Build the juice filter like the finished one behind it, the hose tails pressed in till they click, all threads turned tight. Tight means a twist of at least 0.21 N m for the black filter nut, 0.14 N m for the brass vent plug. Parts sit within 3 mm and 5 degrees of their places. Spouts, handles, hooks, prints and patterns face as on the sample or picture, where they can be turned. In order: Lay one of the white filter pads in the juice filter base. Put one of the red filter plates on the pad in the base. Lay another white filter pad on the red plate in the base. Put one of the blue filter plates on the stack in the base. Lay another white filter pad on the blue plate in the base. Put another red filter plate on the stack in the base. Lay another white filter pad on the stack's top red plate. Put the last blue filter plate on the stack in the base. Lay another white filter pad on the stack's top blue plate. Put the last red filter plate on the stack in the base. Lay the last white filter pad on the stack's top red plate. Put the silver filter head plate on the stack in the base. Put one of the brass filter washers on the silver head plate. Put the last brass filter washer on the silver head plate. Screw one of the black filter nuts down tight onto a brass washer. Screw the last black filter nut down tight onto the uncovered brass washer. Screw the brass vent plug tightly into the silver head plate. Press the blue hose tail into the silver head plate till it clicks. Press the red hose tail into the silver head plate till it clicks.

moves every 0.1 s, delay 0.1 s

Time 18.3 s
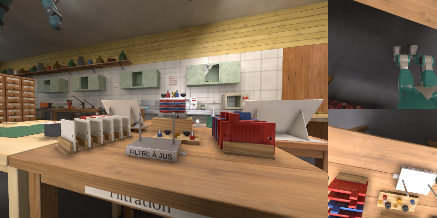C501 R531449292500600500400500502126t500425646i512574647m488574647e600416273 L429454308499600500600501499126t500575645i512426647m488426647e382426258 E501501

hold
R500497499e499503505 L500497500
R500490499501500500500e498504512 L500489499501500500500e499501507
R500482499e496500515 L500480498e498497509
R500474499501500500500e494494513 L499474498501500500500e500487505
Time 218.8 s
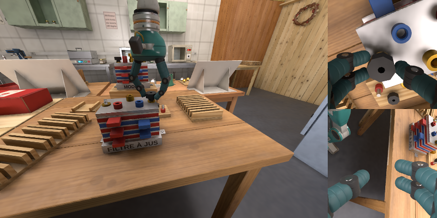C527 R573490244430567524472443577030t500476645i512523647m488523646e615510185 L493523328500600500403500525027t500522645i512478647m488478647e427432314 E528527

L500500500500522500500t500469484i500525490m500525489e499500500
L500500500500542500500t500470484m500525489
L500499500500553500500t500471485i500523491m500525490
L500499500500556500500t500473487i500521492m500523491e497504501
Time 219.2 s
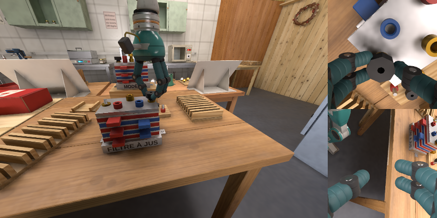C527 R573490244430567524472443577030t500476645i512523647m488523646e615510185 L493523329500600500415500553022t500520644i512481646m488480646e426432314 E528527

L500499499500556500500t500479491i500516494m500518493
L500499499500557500500t500481492i500515495m500517494
L500499499500557500500t500478490i500517494m500519493
L500499498501557500500t500475488i500519493m500521492e499504501
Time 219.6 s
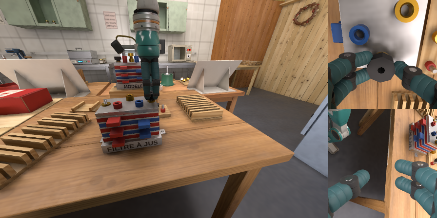C527 R573490244430567524472443577030t500476645i512523647m488523646e615510185 L493523329500600500492500600022t500520644i512481646m488480646e425435315 E528527

L500499498501557500500t500472486i500521492m500523491
L499499498500557500500i500520492
L499499498500556500500t500473487m500522491e498503500
L499499498500557500500i500519493m500521492
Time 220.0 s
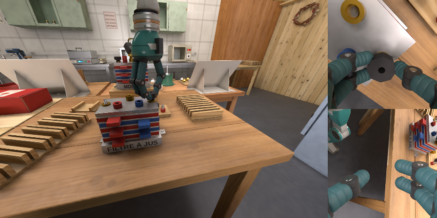C527 R573490244430567524472443577030t500476645i512523647m488523646e615510185 L493523329500600500568500573022t500520644i512482646m488481646e424437315 E528527

L499499498500557500500
L498499498500557500500t500474488i500518493m500520492
L498499498500557500500e497501500
L498500498501557500500t500475488
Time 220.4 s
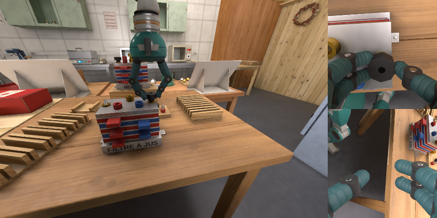C527 R573490244430567524472443577030t500476645i512523647m488523646e615510184 L493524328500600500600500498022t500521645i512481646m488481646e423440315 E528527

L498499498501557501500i500517494
L497499499500557501500t500475489m500519493
L497500499500556501500e497503500
L497499499500557500500
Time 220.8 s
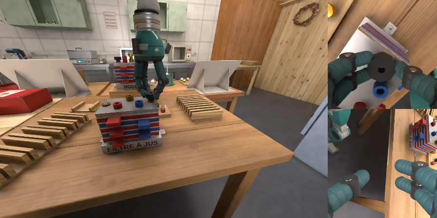C527 R573490244430567524472443577030t500476645i512523647m488523646e615510185 L493523328500600500566500425022t500521645i512481646m488481646e423441316 E528527

L497499500500557500500
L497500500500556500500t500477490e498502500
L497500500500557501500
L497499501500557501500i500516494m500518493
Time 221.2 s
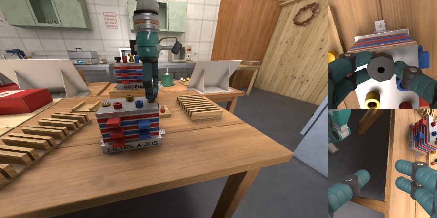C527 R573490244430567524472443577030t500476645i512523647m488523646e615510185 L493524328501600500489500401022t500520645i512481646m488481646e422442316 E528527

L498499501500556501500t500478490
L498500501500555500500e498502500
L498500501500551500500
L498499501500543500500t500483493i500512496m500514495
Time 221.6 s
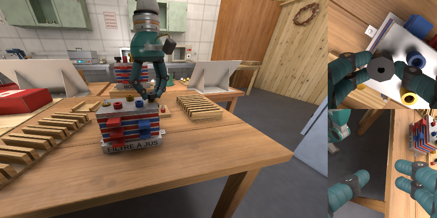C527 R573490244430567524472443577030t500476645i512523647m488523646e615510185 L493524328500600500420500440022t500520644i512481646m488480646e421444317 E528527

L498499501500525500500t500494498i500504499m500505499
Lt500501500i500499500m500499500
L499499501501494501500t500502500i500498500m500498500
L499499501500483501500t500503500i500498500m500498500
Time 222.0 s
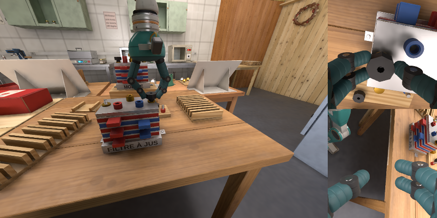C527 R573490244430567524472443577030t500476645i512523647m488523646e615510185 L493524328500600500406500467026t500522645i512479647m488478647e421445317 E528527

L499498501500466500500t500504500i500497500m500497500e501495499
L499498500500452500500t500505500i500495499m500495499
L500499499500446500500i500495500m500496500
L500500499500445500500t500503501i500497500e501496499
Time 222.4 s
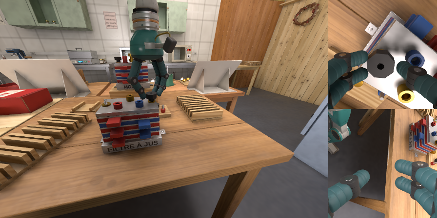C527 R573490244430567524472443577030t500476645i512523647m488523646e615510185 L493523328500600500437500423035t500526645i512474646m488474646e421443316 E528527

L501500500500444500500
L501499500500444500500
L500501499500444500500e500494499
L500500500500445499500
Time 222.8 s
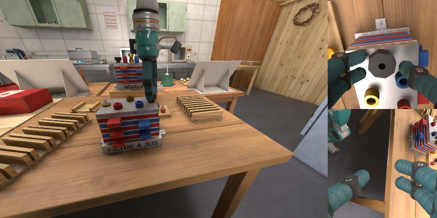C527 R573490244430567524472443577030t500476645i512523647m488523646e615510185 L493523328499600500503500400038t500528646i512472646m488473647e422442316 E528527

L500499500500445499500
L501499500500444500500
L501500500500444500500e503494499
L501500500500444500500
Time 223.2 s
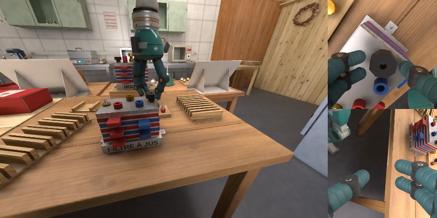C527 R573490244430567524472443577030t500476645i512523647m488523646e615510185 L493523328500600500582500442039t500529646i512472646m488473647e422440316 E528527

L500500500500445500500
L500500500499444500500
L500500500500445500500e502495499
L500500500500445500500
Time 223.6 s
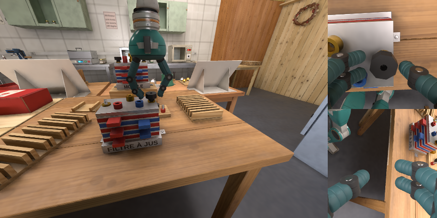C527 R573490244430567524472443577030t500476645i512523647m488523646e615510185 L493523328500600500598500520039t500529646i512472646m488473647e423439315 E528527

L500500500500444500500
L500500500500444500500e503495499
L500500500500445500500
L500500500500444500500
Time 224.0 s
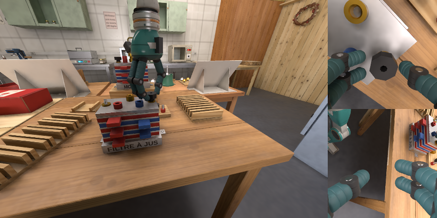C527 R573490244430567524472443577030t500476645i512523647m488523646e615510185 L493523328500600500552500585039t500529646i512472646m488473647e424437315 E528527

L500500501500444499500e503493498
L500500501500444499500
L500499500499444500500
L500500500499445500500
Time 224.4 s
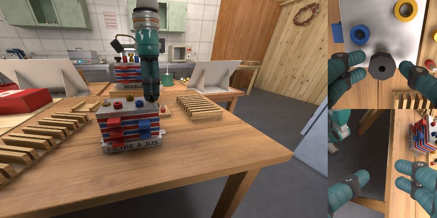C527 R573490244430567524472443577030t500476645i512523647m488523646e615510185 L493523329500600500473500596039t500529646i512472646m488473647e425434314 E528527

L500500500500444500500
L500501500500446500500t500495500i500504500m500505500e504492498
L499502500499454500500i500505500
L500501500500464500500t500494500m500506500
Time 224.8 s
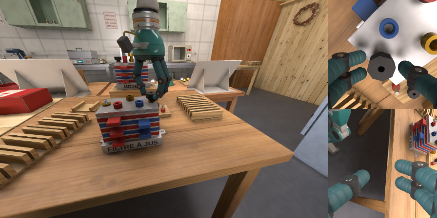C527 R573490244430567524472443577030t500476645i512523647m488523646e616510185 L493523329500600500413500549034t500526646i512474646m488475647e426432314 E528527

L500500500500479500500t500494500i500505500m500506500
Li500505500
Lt500498499i500501500m500501499
L500500500500500500500t500486495i500509497m500510496
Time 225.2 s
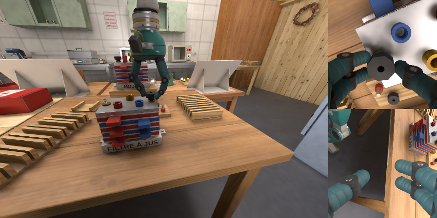C527 R573490244430567524472443577030t500476645i512523647m488523646e616510185 L493523329500600500403500525026t500522646i512478647m488479647e427431314 E528527

Lt500476489i500517494m500519493
L500500500500504500500t500475488i500518493m500520493
L500500499500522500500t500476489i500519493
L500500499500542500500t500478490i500518494m500518494
L500500499500553500500e498504501
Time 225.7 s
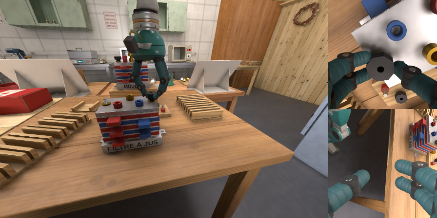C527 R573490244430567524472443577030t500476645i512523647m488523646e616510185 L493523329500600500411500545023t500520645i512479646m488481646e426431314 E528527

L500500499500556500500t500478491i500517494m500517494
L500500499501557500500t500479491
L500500498501557500500
L500500498500557501500e499504501
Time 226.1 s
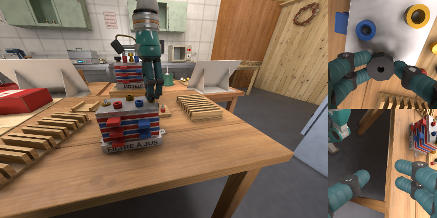C527 R573490244430567524472443577030t500476645i512523647m488523646e615510185 L493523329500600500462500592023t500520645i512479646m488481646e425434314 E528527

L500500498500557501500i500515495m500515495
L499500498500557500500t500479492
L499500498500557500500t500480492e497504501
L499500498500557500500i500514495
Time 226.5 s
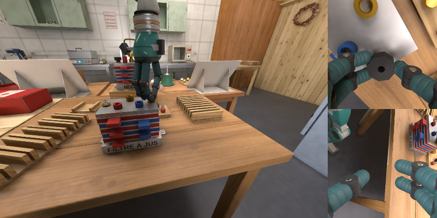C527 R573490244430567524472443577030t500476645i512523647m488523646e615510184 L493524329500600500552500586023t500521645i512480646m488481646e424437315 E528527

L498500498501557501500
L498500498501557500500t500480492i500513496m500513496
L498500499500557500500t500481492e497502500
L498500499500557501500m500512496
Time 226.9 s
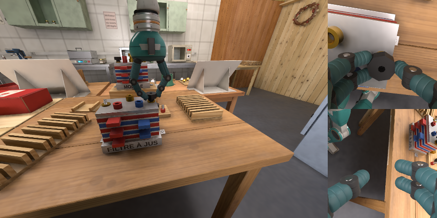C527 R573490244430567524472443577030t500476645i512523647m488523646e615510185 L493523328501600500598499520023t500521646i512480646m488481646e423439315 E528527

L498500499500557501500i500512496
L497500499500557501500
L497500499500557500500e497503500
L497500499500557500500
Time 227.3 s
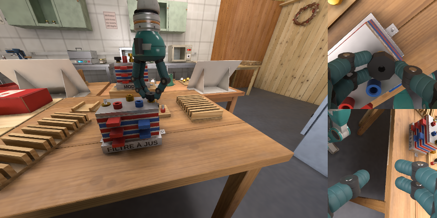C527 R573490244430567524472443577030t500476645i512523647m488523646e615510185 L493523328500600500581500441023t500521645i512480646m488481646e423440316 E528527

L497500500500557500500
L498500500501557501500e497502500
L498500500501557501500
L498500501500557501500
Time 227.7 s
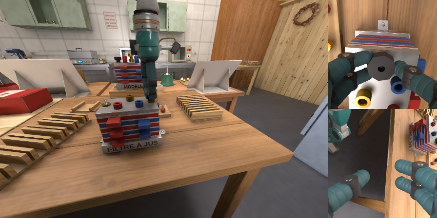C527 R573490244430567524472443577030t500476645i512523647m488523646e615510185 L493524328500600501510501401023t500521645i512479646m488481646e422442316 E528527

L498500501500557500500e498503500
L498500501500557500500
L498500501500556500500i500514495m500513495
L499500501500551501500
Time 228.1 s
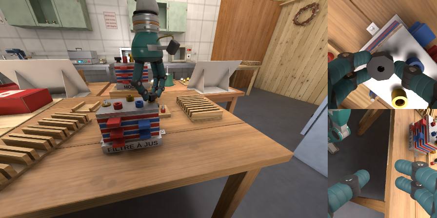C527 R573490244430567524472443577030t500476645i512523647m488523646e615510185 L493524328500600500434500425023t500520645i512479646m488481647e421443316 E528527

L499500501500543501500t500486495i500511497m500511497e499499500
L499500501500525500500t500495498i500504499m500504499
L499499501500507500500t500501500i500499500m500499500
L499499500500494500500t500502500i500498500m500498500
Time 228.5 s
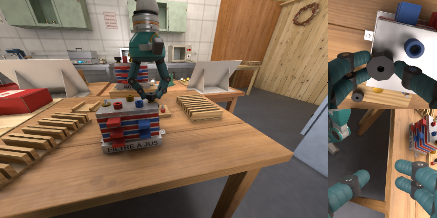C527 R573490244430567524472443577030t500476645i512523647m488523646e615510185 L493524328500600500406500466025t500521645i512478647m488480647e421444317 E528527

L500499500500484500500t500503500i500497500m500497500
L500498500500467500500t500504500i500496500m500497500
L500498500500452500500t500505500i500495500m500495500
L500499500500445500500t500504500i500498500
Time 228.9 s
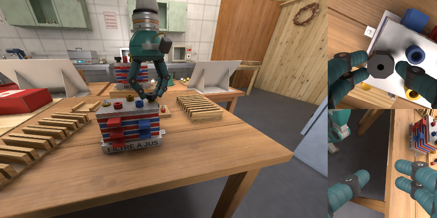C527 R573490244430567524472443577030t500476645i512523647m488523646e615510185 L493523328500600500423500436032t500525645i512474647m488476647e421444316 E528527

L500500499500444500500i500499500e502495499
L500500499500444500500
L501500499500444500500
L500500500500444500500e502496500
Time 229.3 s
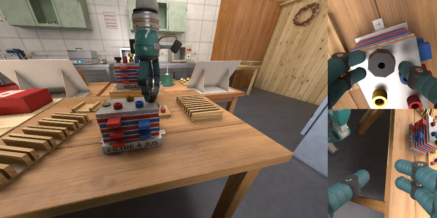C527 R573490244430567524472443577030t500476645i512523647m488523646e615510185 L493523328500600500495500400038t500528645i512472647m488473647e421442316 E528527

L500499500500444499500
L500500500500443499500
L501499500500443500500e502494499
L501500500500444500500
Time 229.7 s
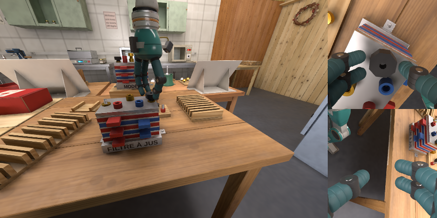C527 R573490244430567524472443577030t500476645i512523647m488523646e616510185 L493523328500600500570500428038t500528645i512472647m488473647e422441316 E528527

L501500500500444500500
L500500500500444500500e502496499
L500500500499443500500
L500500500500444499500
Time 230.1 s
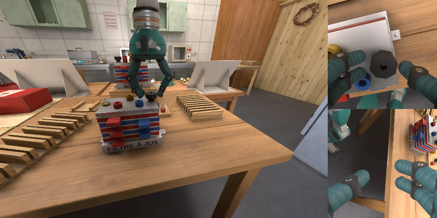C527 R573490244430567524472443577030t500476645i512523647m488523646e616510185 L493523328500600500600500503038t500528645i512472647m488473647e423439316 E528527

L500501500500444500500e502495499
L500500500500444500500
L501500500500444500500
L500500500500444500500e503495499
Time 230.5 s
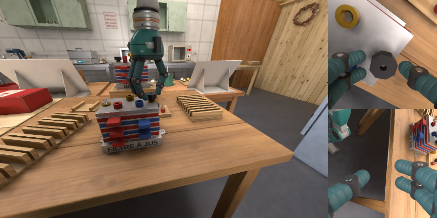C527 R573490244430567524472443577030t500476645i512523647m488523646e615510185 L493523328500600500566500575038t500528645i512472647m488473647e424437315 E528527

L500500501500444500500
L500500501499444499500e503493498
L500500500499444499500
L500499500500444500500
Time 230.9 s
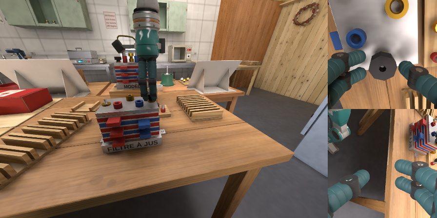C527 R573490244430567524472443577030t500476645i512523647m488523646e615510185 L493523329500600500489500599038t500528645i512473647m488473647e425435315 E528527

L499500500500444501500
L499501500500443500500
L500501500500445500500t500496500i500504500m500505500e504493498
L500501500499453500500t500495500i500505500
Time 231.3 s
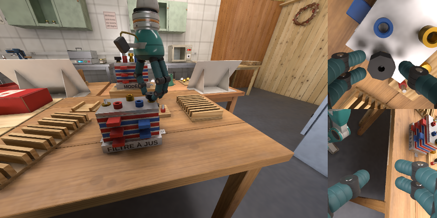C527 R573490244430567524472443577030t500476645i512523647m488523646e615510185 L493523329500600500420500559038t500528645i512473647m488473647e426433314 E528527

L500501500500464500500t500495500i500505500m500506500
L499502500500480500500t500495500i500505500m500506500
L500500500t500495500i500505500
L500500500500499500500t500494498i500505499m500506498
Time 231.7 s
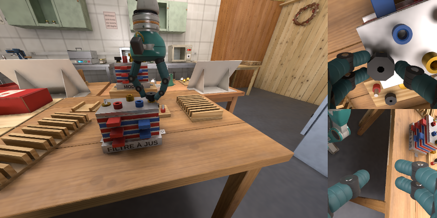C527 R573490244430567524472443577030t500476645i512523647m488523646e615510185 L493523329500600500402500520027t500523646i512478647m488478647e427431314 E528527

L500500500t500480492i500515495m500516494
L500500500500502500500t500469484i500523490m500525489
L500500500500513500500t500473487i500520492m500522491
L500499500500526500500t500478491i500516494m500519493
L501499500500539500500t500480492i500515495m500518494e498503501
